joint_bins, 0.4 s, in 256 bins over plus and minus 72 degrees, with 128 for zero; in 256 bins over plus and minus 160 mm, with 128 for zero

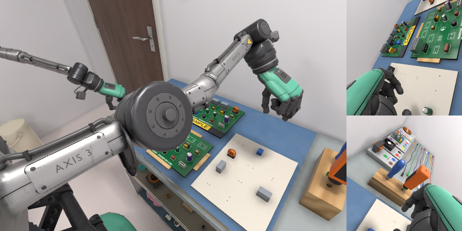R joints 83 10 -32 25 -4 -100 88, 666 -351 214, 0 0 -100, -1 -100 0, 21, tips 15 21 124, 15 71 125, 7 44 74, -10 40 66, -21 39 59. L joints 97 67 -115 119 53 -36 30, 468 190 100, 9 7 -99, -79 62 -3, 17, tips 17 -24 107, 17 -69 107, 6 -44 74, -10 -40 66, -21 -39 59. Torso joints 282. Base. Camera 216 -425 551, 51 57 -64, 69 -72 -10

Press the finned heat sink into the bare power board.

128 128 128 128 128 128 128 57 128 128 128 128 128 128 128 128 128 128 128 128 128 128 128 128 130 128 127 138 130 127 46 128 128 128 128 128 128 128 128 128 128 128 128 128 128 128 128 128 128 128
